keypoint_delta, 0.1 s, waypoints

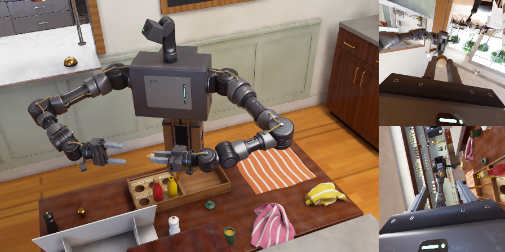R -314 974 1213, 98 1 -19, -1 100 1, 70. L -180 973 1188, -98 3 19, -19 0 -98, 25. Base. Camera 1272, -3 57 82, 100 4 0

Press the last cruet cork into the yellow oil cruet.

R467499499504520488492519497 L504493504504528505502527493 B500500500
